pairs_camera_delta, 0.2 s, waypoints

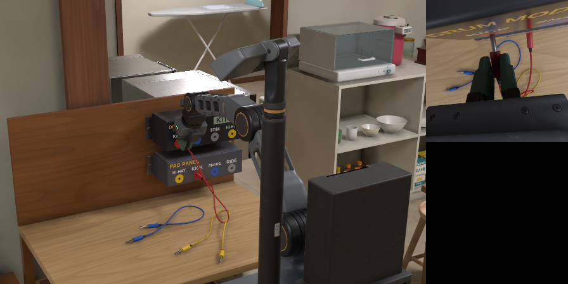R -94 5 2244, -25 69 68, 87 -15 46, 12. Base. Camera 987, 0 -95 -33

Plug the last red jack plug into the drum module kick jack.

position x=-6 y=-4 z=+10 rotation rx=+0.1 ry=-0.1 rz=+0.0 grip=-12 | base forward=+0 left=+0 turn_left=+0.0
